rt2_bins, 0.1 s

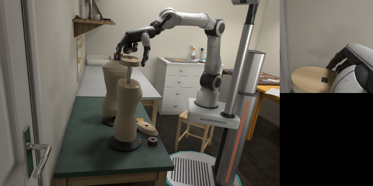R 509 532 445, 6 45 -89, 97 20 16, 64, tips 22 8 177, 21 123 178, 9 64 89, -14 61 79, -31 59 72. Base. Camera 280 1464 608, 17 -93 -32, -97 -21 8

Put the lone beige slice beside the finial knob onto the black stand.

0 128 128 125 128 128 128 165 128 128 128 128 128 128 128 128 128 128 128 128 128 128 128 128 128 128
